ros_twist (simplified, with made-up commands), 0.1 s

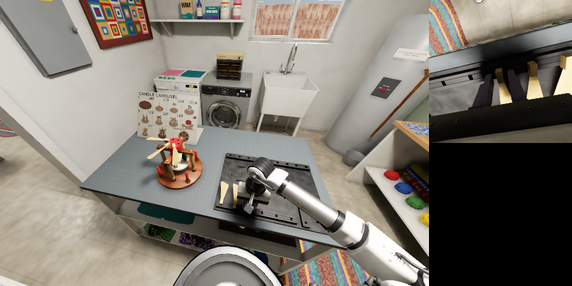R 545 -61 863, -3 1 -100, 0 100 1, 27. Base. Camera 252 18 1441, 73 16 -66, 21 -98 0

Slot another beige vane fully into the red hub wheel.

twist: {linear: {x: -0.001, y: 0.000, z: -0.003}, angular: {x: 0.00, y: 0.00, z: 0.00}}
gripper: {position: 0.000}
cmd_vel: {linear: {x: 0.000, y: 0.000}, angular: {z: 0.00}}
